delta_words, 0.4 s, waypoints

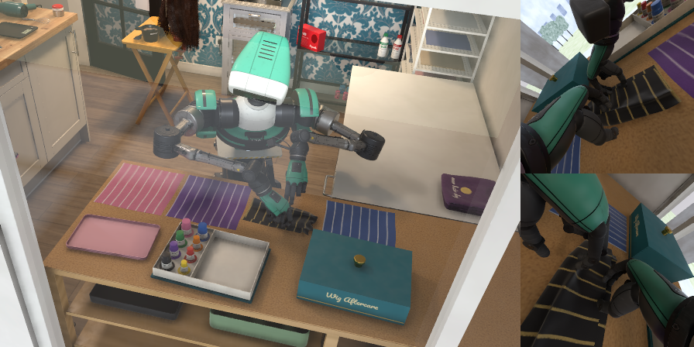R 141 1177 1335, 0 100 6, 91 3 -42, 36, tips 15 22 125, 24 72 125, 7 74 125, -10 40 66, -22 39 59. L 183 1142 1427, -1 100 -9, 9 9 99, 39, tips 15 -20 125, 24 -74 125, 7 -74 125, -10 -41 66, -22 -39 60. Base. Camera 1993, 4 59 81, 100 -7 0

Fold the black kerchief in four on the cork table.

R left 5 down 2 away 2 tipaway 0 close 17t501510499i499492500m499492500r500500500l500500500 L right 0 close 1t500500500i500501500m500500500r500500500l500500500 B500500500
